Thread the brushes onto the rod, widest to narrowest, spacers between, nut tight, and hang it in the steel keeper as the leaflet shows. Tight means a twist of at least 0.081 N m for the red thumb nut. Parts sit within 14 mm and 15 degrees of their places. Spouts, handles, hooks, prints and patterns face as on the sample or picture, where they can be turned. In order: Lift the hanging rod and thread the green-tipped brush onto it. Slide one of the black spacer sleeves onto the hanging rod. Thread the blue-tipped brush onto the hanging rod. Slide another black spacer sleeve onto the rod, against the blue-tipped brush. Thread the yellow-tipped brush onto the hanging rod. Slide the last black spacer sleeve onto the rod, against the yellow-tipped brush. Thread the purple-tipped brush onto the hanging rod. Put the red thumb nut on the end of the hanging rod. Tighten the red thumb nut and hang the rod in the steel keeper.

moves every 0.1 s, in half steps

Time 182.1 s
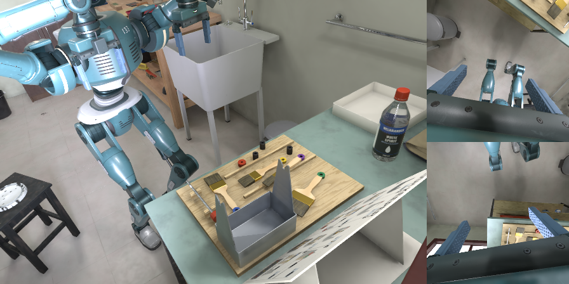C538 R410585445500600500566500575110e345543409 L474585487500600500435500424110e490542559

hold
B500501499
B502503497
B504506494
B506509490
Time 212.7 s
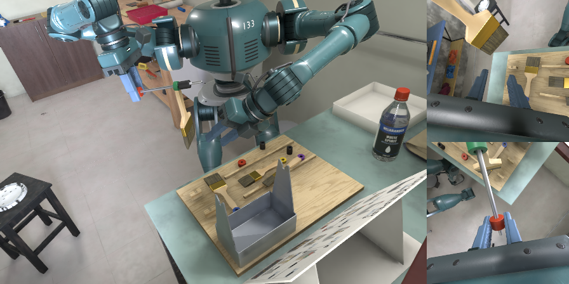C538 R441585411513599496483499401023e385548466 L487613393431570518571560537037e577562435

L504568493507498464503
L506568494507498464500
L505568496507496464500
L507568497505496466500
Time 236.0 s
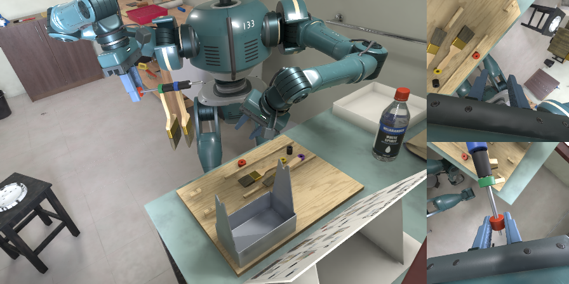C538 R441585411513599496483499401023e385548466 L507621412455580539424442529038e589589436

L526542514476522485500
L526544514476524485500
L526544514476524485500
L526544514477524483500
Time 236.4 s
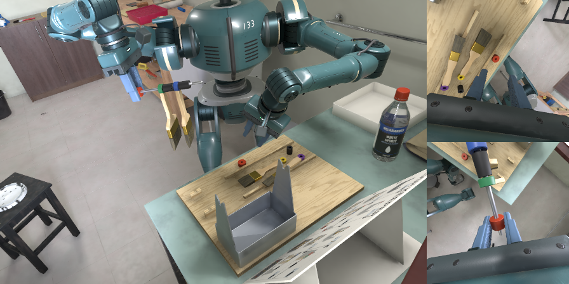C538 R441585411513599496483499401023e385548466 L512630415471591531425459552039e591588437

L526542514477522483500
L526542514476522485500
L525542513476524485500e513494506
L525544513476524485500e511492505
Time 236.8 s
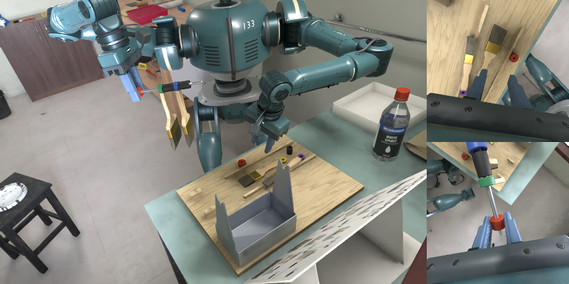C538 R441585411513599496483499401023e385548466 L518640418487598517433478571039e593588438

L526546512476524485500e507502504
L524550511478522486500e508510505
L521560511480520487500e507510504
L518558509484516488500e503514502
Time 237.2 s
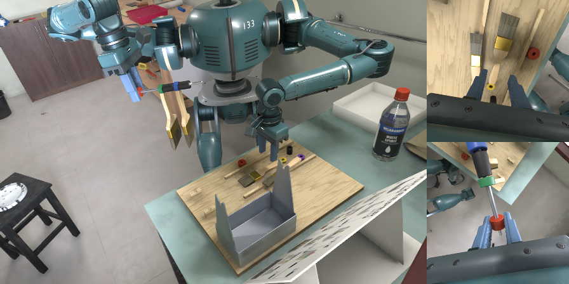C538 R441585411513599496483499401023e385548466 L523652421499600502444497583039e595589439

L510542504
L503526502497504498500
L502512501
L499502502500500500500
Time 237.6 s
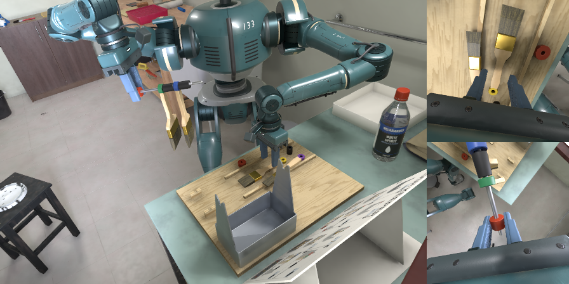C538 R441585411513599496483499401023e385548466 L524657421501600500447501585039e595592440

hold
hold
L500508500
L498518499500498500500
L498526499
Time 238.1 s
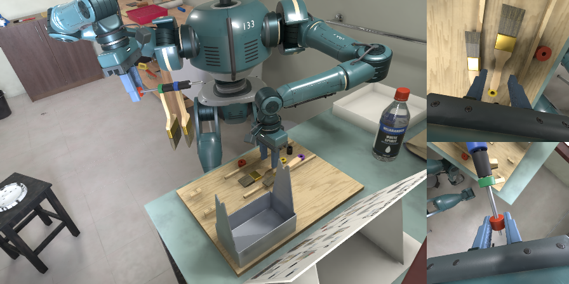C538 R441585411513599496483499401023e385548466 L524659421501600500446501584039e595593440

L498530499501498503500
L500528500
L502520501500500500500
L500510500
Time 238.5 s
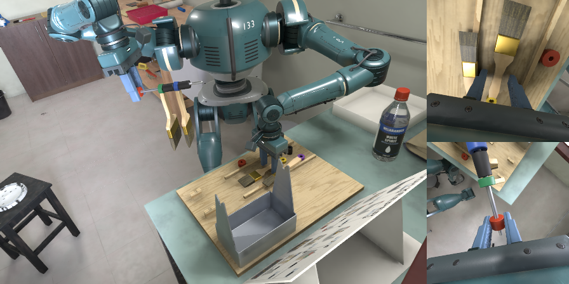C538 R441585411513599496483499401023e385548466 L524664421500600500445500584039e595596440

hold
L500500500
L500500500500500500461
hold
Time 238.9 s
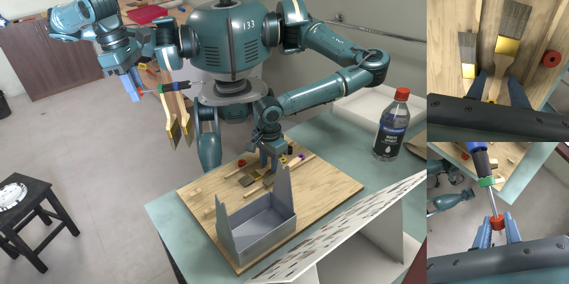C538 R441585411513599496483499401023e385548466 L524665421500600500445500584038e594596440

hold
hold
hold
hold
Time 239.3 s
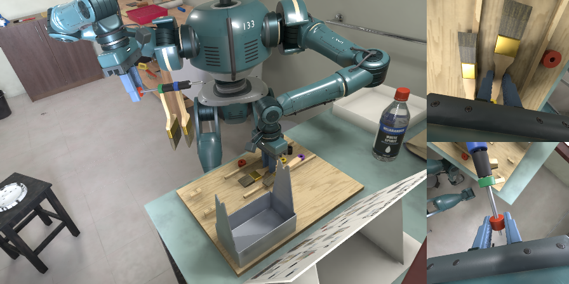C538 R441585411513599496483499401023e385548466 L524665421500600500445500584018e594596440

L500498500
L500486500
L500472500502498501500
L498456496511488502500
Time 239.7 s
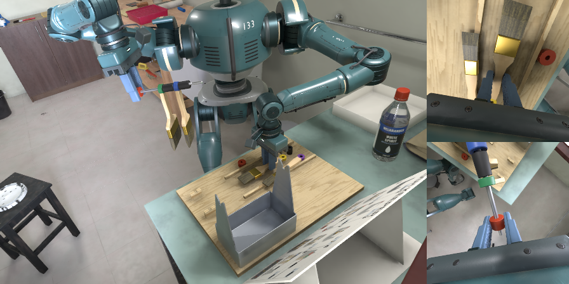C538 R441585411513599496483499401023e385548466 L524661421500600502444499583018e595595440

L497448493518480505500
L495450492523476505500
L494456491524474503500
L491460492526474505500
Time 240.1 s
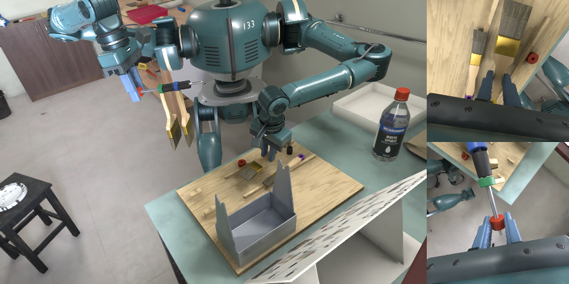C538 R441585411513599496483499401023e385548466 L522650419495598519430483569018e594591439

L492462490525474506500
L494462491523474505500
L494460491525474506500
L492460490526474505500
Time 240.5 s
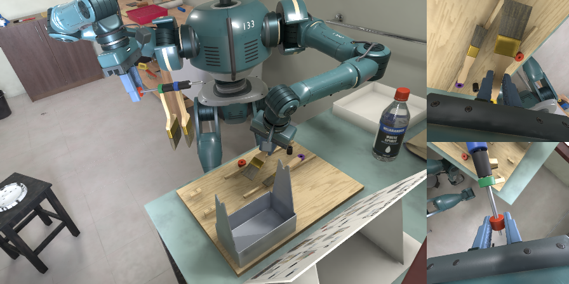C538 R441585411513599496483499401023e385548466 L521641417485593535419468549018e592591438

L492460490526472505500
L492462490523474505500
L491460487523474505500
L491460487525474506500
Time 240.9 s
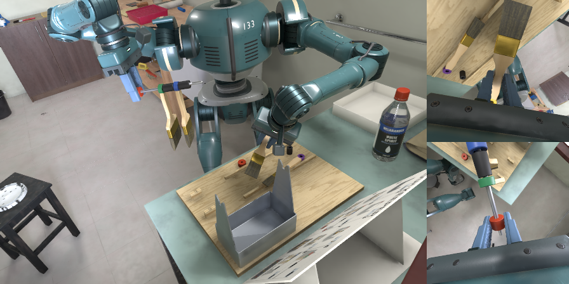C538 R441585411513599496483499401023e385548466 L519633414473584547412458525018e590590437

L490460489525472506500
L492460490526474505500
L490458489526474505500
L490460486525474506500
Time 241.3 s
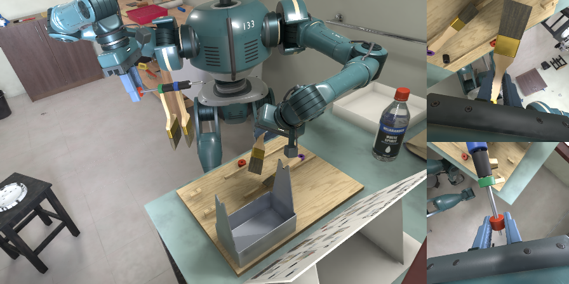C538 R441585411513599496483499401023e385548466 L517624412459573555412453498018e589590437

L490462486523474505500
L489462488525472506500e503496502
L488460490525472506500e504492500
L489462488526474505500
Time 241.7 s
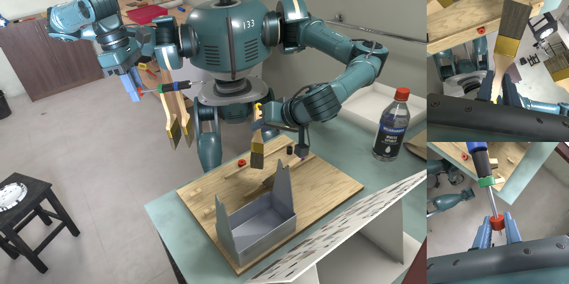C538 R441585411513599496483499401023e385548466 L514615409445560558417452471018e590589437

L487464487526474505500
L486464489525474506500
L486466489523474505500
L483466489523474505500
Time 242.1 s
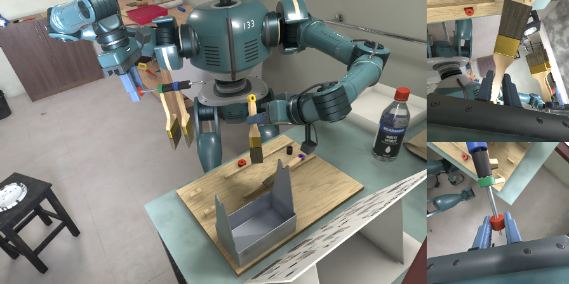C538 R441585411513599496483499401023e385548466 L511607406431547555427457446018e590589437

L481468488525472506500
L480468490525472506500
L480470490525474506500
L479472492525474506500
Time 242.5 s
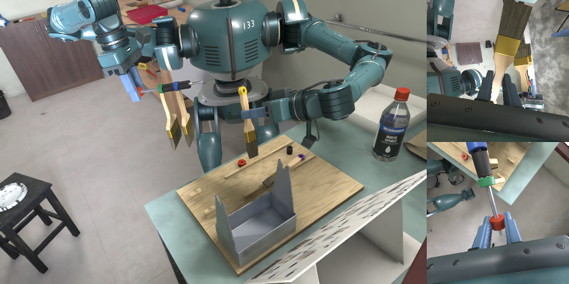C538 R441585411513599496483499401023e385548466 L507601404419534547442467426018e593591439

L478474490526474505500
L477476492526472505500
L474478493525472506500
L473480494525474506500
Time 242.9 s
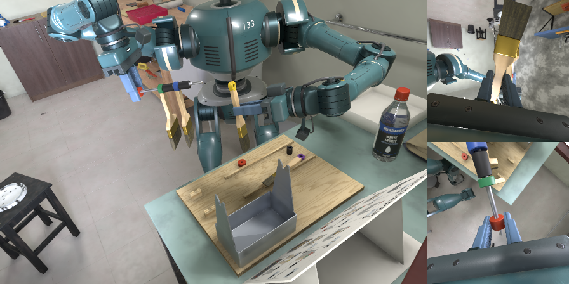C538 R441585411513599496483499401023e385548466 L501595402409523535461481410018e597593441

L470484495525474506500
L469488497525474506500
L468490498523474505500e513502509
L471494501517480504500e510498506
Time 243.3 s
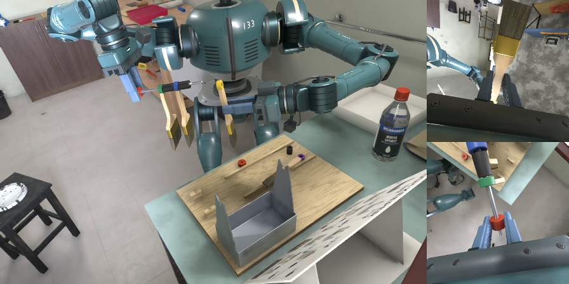C538 R441585411513599496483499401023e385548466 L494593402403514520480496402018e600594443

L480496501512486503500e507498504
L490500501
L497500501502498501500
L500500500
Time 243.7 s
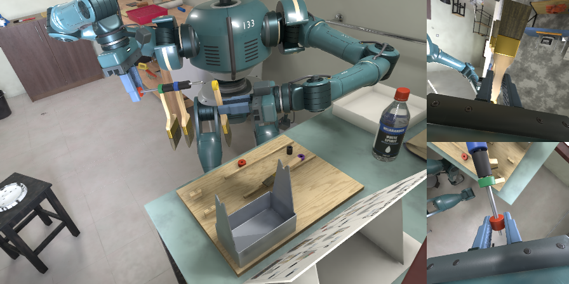C538 R441585411513599496483499401023e385548466 L492593402402512516484500401018e600594443

hold
L500500500
L493496500
L485490502
L481488504
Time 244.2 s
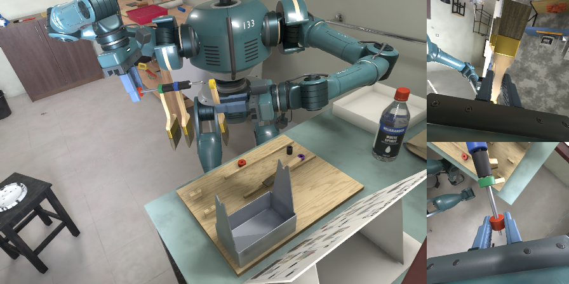C538 R441585411513599496483499401023e385548466 L490591402402512516484500401018e600593443

L478488505
L478494505498502499500
L481498504
L479502503
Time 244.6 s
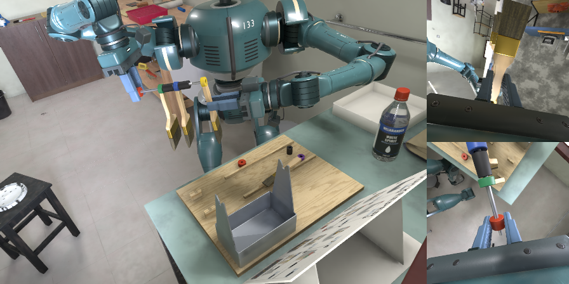C538 R441585411513599496483499401023e385548466 L485590403402513516483499401018e597592441

L473504504
L468506506
L465504506
L470504507
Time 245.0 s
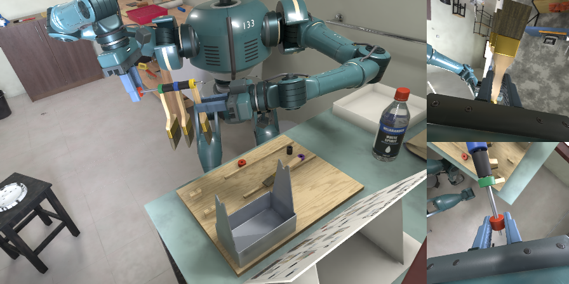C538 R441585411513599496483499401023e385548466 L478591404402513517483500401018e593593438

L478502505
L489500502
L497500501
hold
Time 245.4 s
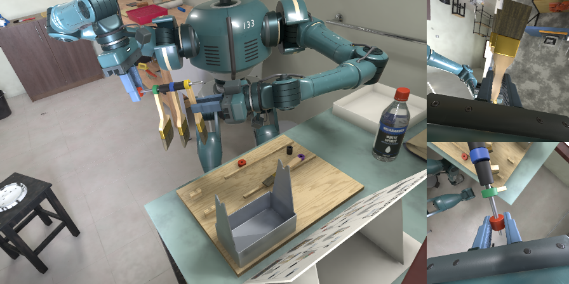C538 R441585411513599496483499401023e385548466 L476591404402513516483500401018e591593438

hold
hold
hold
hold
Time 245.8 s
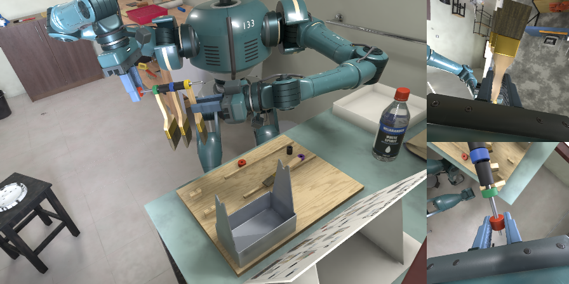C538 R441585411513599496483499401023e385548466 L476591404402513516483500401018e591593438

hold
hold
hold
hold
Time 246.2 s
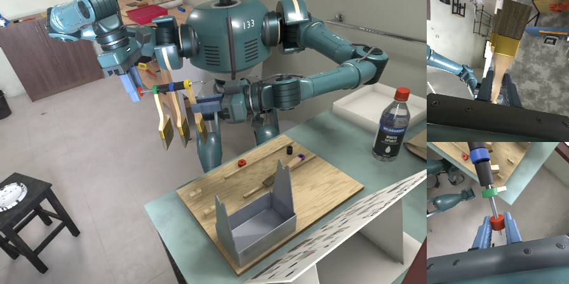C538 R441585411513599496483499401023e385548466 L476591404402513516483500401018e591593438

hold
hold
hold
hold
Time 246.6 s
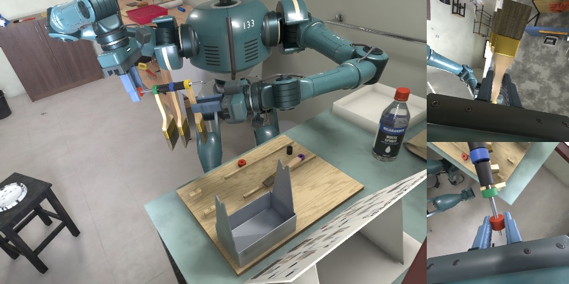C538 R441585411513599496483499401023e385548466 L476591404402513516483500401018e591593438

L500500500500500500514
hold
hold
hold
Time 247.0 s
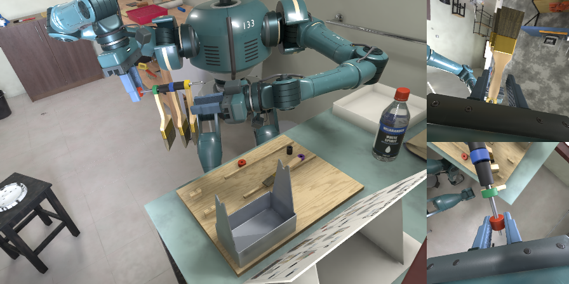C538 R441585411513599496483499401023e385548466 L476591404402513516483500401032e591593438

L502500501
L511498498
L527496496
L549494494
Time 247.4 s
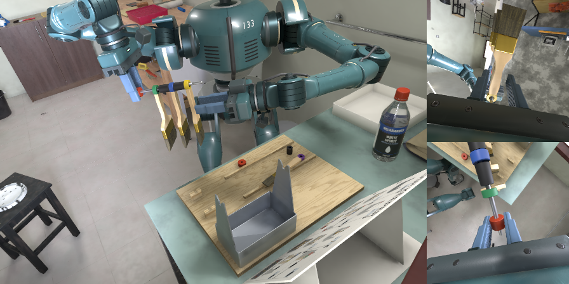C538 R441585411513599496483499401023e385548466 L480591404402513516483500401032e592593438

L564496496499502497503
L553512517494506487500
L532526542486512477500e532464516
L519536552481514474500
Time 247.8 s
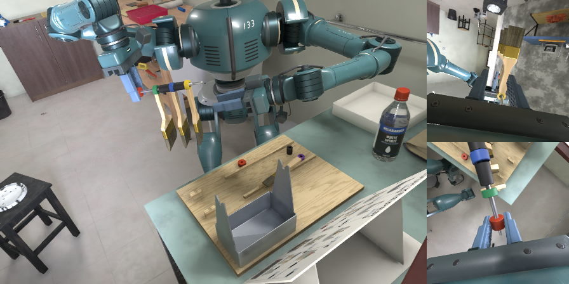C538 R441585411513599496483499401023e385548466 L490594409406526521477495403035e600589443

L518540550482514472500
L524544544484516473500
L531544537482516472500
L534546532482516472500
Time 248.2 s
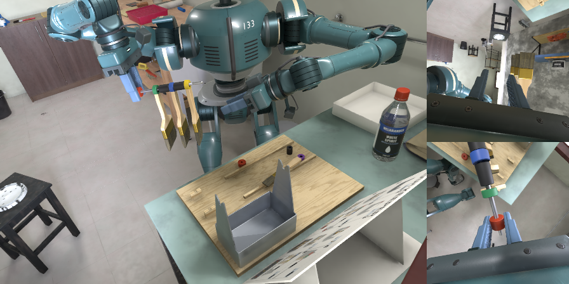C538 R441585411513599496483499401023e385548466 L496604418416548526465488407035e604583445

L540546530482514472500
L541546529482514472500
L543546525482516472503
L546548525482516472500
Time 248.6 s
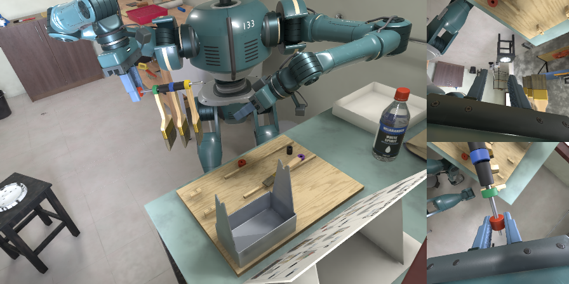C538 R441585411513599496483499401023e385548466 L505614424431567527451485414038e607579447

L547548523482514472500e511476512
L548546521482514472500e511476512
L550546522482516472500e511482512
L551546521485516471500e508482510
